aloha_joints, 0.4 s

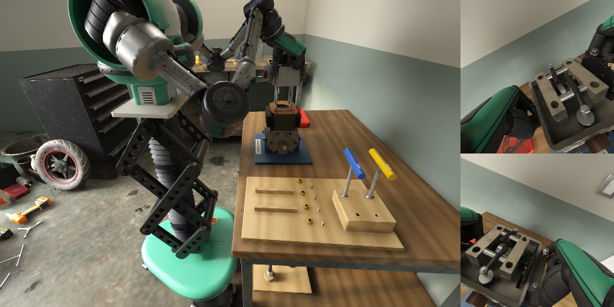R joints 51 19 -49 122 31 -101 71, 429 36 1093, -1 32 -95, 100 0 -1, 48, tips 13 4 125, 13 89 127, 6 45 63, -10 43 56, -22 42 51. L joints 25 50 -15 134 48 -90 50, 426 181 1067, -1 -24 -97, -100 -2 2, 0, tips 11 -45 122, 17 -51 125, 7 -45 63, -10 -43 56, -22 -42 51. Torso joints 334. Base. Camera 313 -736 1242, -11 85 -51, 99 9 -6
[0.429, 0.870, -0.266, 2.333, 0.841, -1.563, 0.877, 0.00, 0.011, -0.045, 0.122, 0.017, -0.051, 0.125, 0.007, -0.045, 0.063, -0.010, -0.043, 0.056, -0.022, -0.042, 0.051, 0.891, 0.337, -0.847, 2.134, 0.536, -1.756, 1.242, 0.50, 0.013, 0.004, 0.125, 0.013, 0.089, 0.127, 0.006, 0.045, 0.063, -0.010, 0.043, 0.056, -0.022, 0.042, 0.051, 0.334, 0.000, 0.000, 0.000]

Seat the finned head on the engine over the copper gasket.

[0.422, 0.872, -0.267, 2.341, 0.840, -1.557, 0.878, 0.00, 0.022, -0.082, 0.097, 0.028, -0.007, 0.094, 0.007, -0.045, 0.063, -0.010, -0.043, 0.056, -0.021, -0.042, 0.051, 0.887, 0.336, -0.855, 2.134, 0.529, -1.750, 1.244, 0.34, 0.023, 0.056, 0.112, 0.017, 0.051, 0.123, 0.006, 0.045, 0.063, -0.010, 0.043, 0.056, -0.021, 0.041, 0.052, 0.335, 0.000, 0.000, 0.000]
